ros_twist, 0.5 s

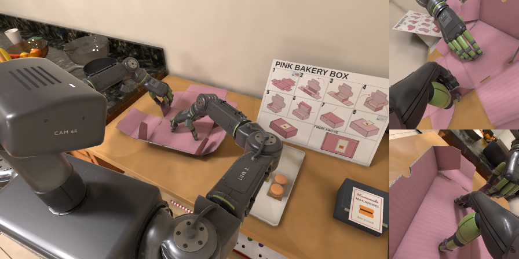R 533 54 15, 1 3 -100, 12 99 3, 96, tips 15 -12 123, 21 104 125, 4 107 125, -13 106 122, -28 104 102. L 630 199 59, 16 -7 -98, -3 100 -8, 11, tips 15 -33 124, 21 -59 125, 4 -59 125, -12 -61 122, -28 -63 109. Base. Camera -79 -308 714, 64 33 -69, 40 -92 -7

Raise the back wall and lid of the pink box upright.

right_twist: {linear: {x: 0.000, y: 0.000, z: 0.000}, angular: {x: 0.00, y: 0.00, z: 0.00}}
right_gripper: {position: 0.088}
right_thumb: {thumb_x: 0.000, thumb_y: 0.000, thumb_z: 0.000}
right_index: {index_x: 0.000, index_y: 0.000, index_z: 0.000}
right_middle: {middle_x: 0.000, middle_y: 0.000, middle_z: 0.000}
right_ring: {ring_x: 0.000, ring_y: 0.000, ring_z: 0.000}
right_little: {little_x: 0.000, little_y: 0.000, little_z: 0.000}
left_twist: {linear: {x: 0.000, y: 0.000, z: 0.000}, angular: {x: 0.00, y: 0.00, z: 0.00}}
left_gripper: {position: 0.000}
left_thumb: {thumb_x: 0.004, thumb_y: -0.039, thumb_z: -0.016}
left_index: {index_x: 0.000, index_y: 0.020, index_z: -0.009}
left_middle: {middle_x: 0.000, middle_y: 0.014, middle_z: -0.006}
left_ring: {ring_x: 0.000, ring_y: 0.021, ring_z: -0.003}
left_little: {little_x: 0.000, little_y: 0.014, little_z: 0.000}
cmd_vel: {linear: {x: 0.000, y: 0.000}, angular: {z: 0.000}}
